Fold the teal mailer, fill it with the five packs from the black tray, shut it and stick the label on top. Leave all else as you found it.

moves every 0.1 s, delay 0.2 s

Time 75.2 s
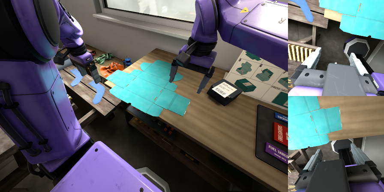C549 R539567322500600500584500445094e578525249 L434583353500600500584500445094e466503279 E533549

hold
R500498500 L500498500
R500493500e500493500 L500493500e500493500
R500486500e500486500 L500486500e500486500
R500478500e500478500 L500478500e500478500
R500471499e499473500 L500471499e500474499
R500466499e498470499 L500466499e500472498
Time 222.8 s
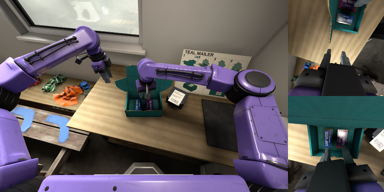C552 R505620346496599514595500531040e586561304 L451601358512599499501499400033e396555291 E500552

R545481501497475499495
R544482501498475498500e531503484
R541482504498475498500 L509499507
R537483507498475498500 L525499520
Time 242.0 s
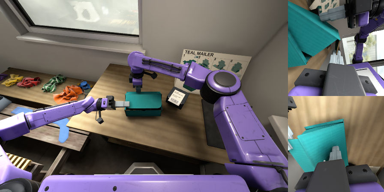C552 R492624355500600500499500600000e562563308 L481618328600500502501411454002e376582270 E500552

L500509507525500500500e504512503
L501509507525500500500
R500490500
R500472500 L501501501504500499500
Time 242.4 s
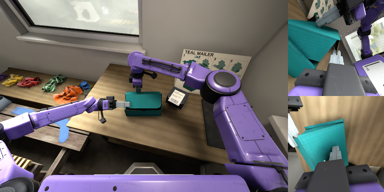C552 R492624355500600500499500600000e562563308 L481621330600500501501427432002e378585271 E500552

R499456496500500500523 L501497497491500499500
R497449488e501474495 L500494494483500499500
R494458475500500500540e506477495 L500492493481500499500
R491474461500500500540e510483496 L500491493480500499500
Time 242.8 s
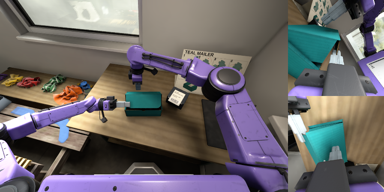C552 R492613354500600500499500600023e562557307 L481621330600500501501426433002e378585271 E500552

R490493458500500500540e510488497 L500491494480500499500
R492509465500500500531 L500491495480500499500
R495519478 L500491495480500499500
R498524489 L500491496480500499500
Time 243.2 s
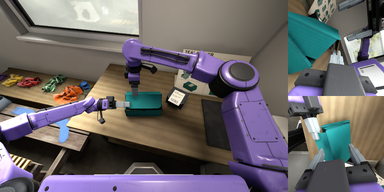C552 R489607342500600501499499600094e565552306 L481619328600500502501412452002e376583270 E500552

R499521496 L500492497483501499500
R500514499499500500500 L500495498489501499500
hold
hold
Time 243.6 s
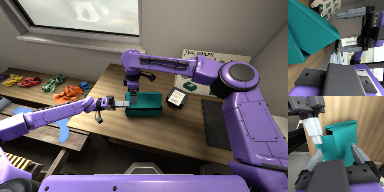C552 R488614340500600500499500600094e565554306 L481616327600500501501405470002e376581269 E500552

hold
hold
L500500500500500500531
hold
hold
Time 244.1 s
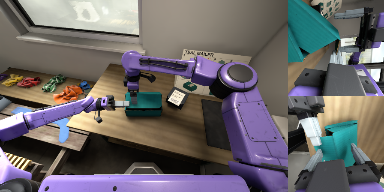C552 R488615340500600500499500600094e565555306 L481616327600500501500404471004e376581269 E500552

hold
L497499500
L492499500
L480500503
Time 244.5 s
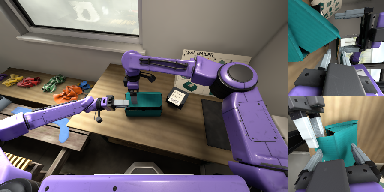C552 R488615340500600500499500600094e565555306 L481616327600500501500404471033e376581269 E500552

L465502509499499502497
L459506522496499506500
L463511539492498512493
L472514553489498516484
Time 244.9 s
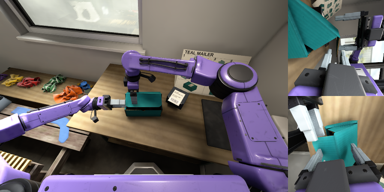C552 R488615340500600500499500600094e565555306 L472617329600502502502404472030e374580266 E500552

L479516562487497519500
L481517564487497520494
L481516565487497520500
R500500500 L486517562488497520494
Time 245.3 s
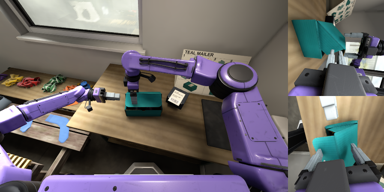C552 R488615340500600500499500600094e565555306 L464621347598520502520403485006e379576275 E500552

L494520559489497521500
Re500500500 L509524551491497522500e545496542
L524527544495498523500
L539530534498498522500
